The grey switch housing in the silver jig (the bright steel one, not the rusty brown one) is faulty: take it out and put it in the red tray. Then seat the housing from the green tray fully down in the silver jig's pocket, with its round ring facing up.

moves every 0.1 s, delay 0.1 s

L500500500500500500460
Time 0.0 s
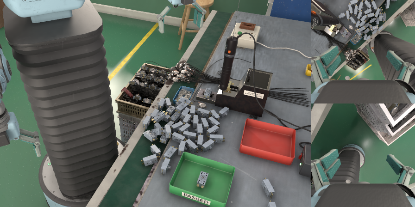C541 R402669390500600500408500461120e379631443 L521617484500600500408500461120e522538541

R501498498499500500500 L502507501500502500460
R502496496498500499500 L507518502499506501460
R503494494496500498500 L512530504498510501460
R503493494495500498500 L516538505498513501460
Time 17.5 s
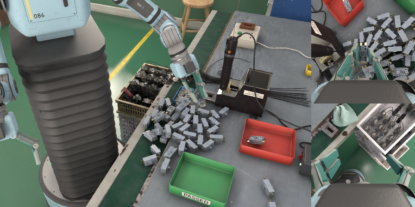C541 R408662375518589458408500461120e379648443 L540674473546585473422525443024e511639547

L506502542501482500500
L509503540500481499500
L512505536500481499500
L516508529498482500500
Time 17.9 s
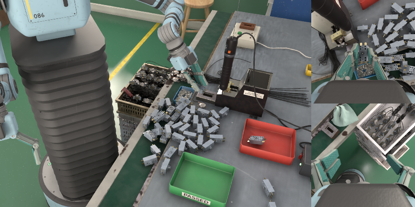C541 R408662375518589458408500461120e379648443 L544677491553584487442525422024e518623557

L520510524496482500500
L521513517494485500500
L520516511493488500500
L512518505496493500500
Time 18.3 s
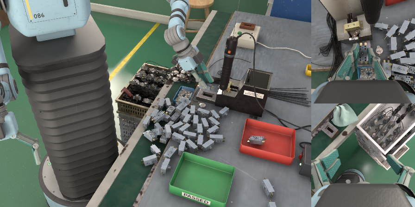C541 R408662375518589458408500461120e379648443 L552682497555583491458518411024e521614559

L505517501
L500510500
hold
hold
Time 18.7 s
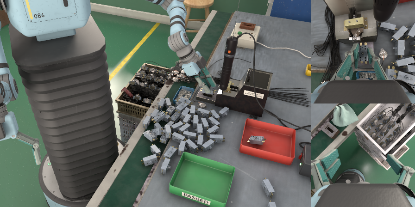C541 R408662375518589458408500461120e379648443 L553687497556583491460517410024e517622560

hold
L500501499
L501503499
L501504499
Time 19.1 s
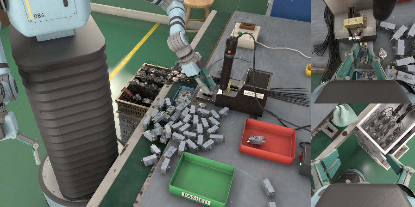C541 R408662375518589458408500461120e379648443 L553687497555583491460517410024e516624560

L500504499499500500500
L500505499
L499504501
L497502503
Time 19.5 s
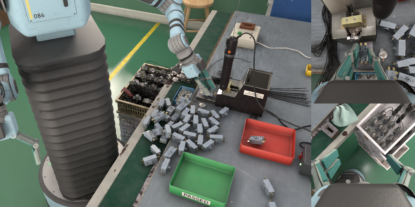C541 R408662375518589458408500461120e379648443 L553690497555583490460516410024e515626560

L498501503502500500500
L500502501506500501500
L500503498509500502500
L500503497510500502500
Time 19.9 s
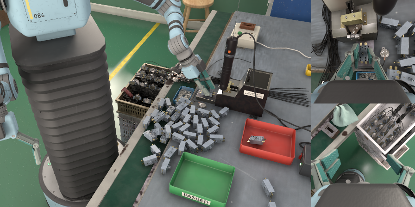C541 R408662375518589458408500461120e379648443 L553690497554584497460522411024e512632557

L500503497507500502500
L500503498
hold
L500500500500500500500
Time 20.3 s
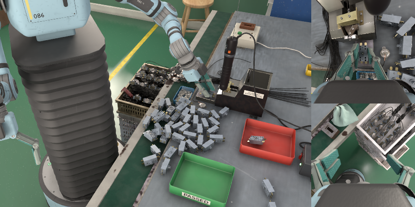C541 R408662375518589458408500461120e379648443 L553691496553585503459528413024e510637553

hold
hold
hold
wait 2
L500500500500500500510
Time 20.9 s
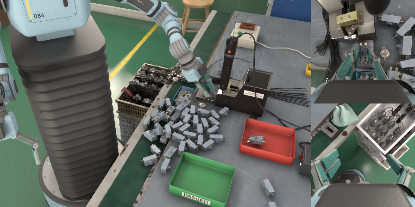C541 R408662375518589458408500461120e379648443 L553691496553585503460528413024e510637553

L499500500500500500506
hold
hold
L500499500500500500508
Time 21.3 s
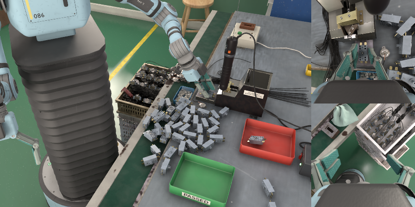C541 R408662375518589458408500461120e379648443 L553691496553585503460528413030e510637553

L499493500
L497484500
L491475500
L485468501500500500540
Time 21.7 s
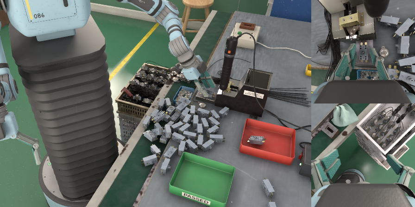C541 R408662375518589458408500461120e379648443 L552686496553585503460528413038e514632554

L479466501500500501540
L476468501500500501534
L479473501
L484480501
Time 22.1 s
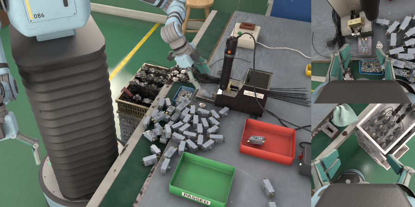C541 R408662375518589458408500461120e379648443 L542671497553585502459527413080e520621555

L492490501
L498497500
hold
hold
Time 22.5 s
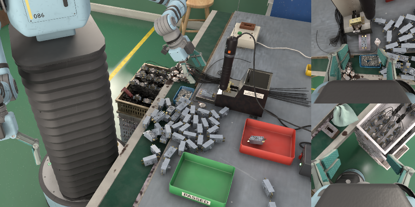C541 R408662375518589458408500461120e379648443 L540668497553585502459527413080e521620554

hold
hold
hold
hold
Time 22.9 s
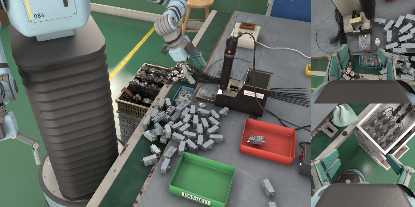C541 R408662375518589458408500461120e379648443 L540669497553585502459527413080e521620554

hold
hold
hold
hold
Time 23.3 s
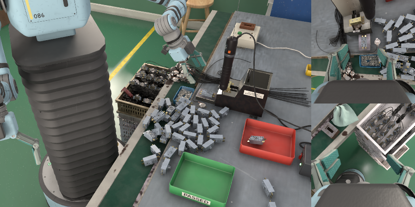C541 R408662375518589458408500461120e379648443 L540669497553585502459527413080e521620554

done
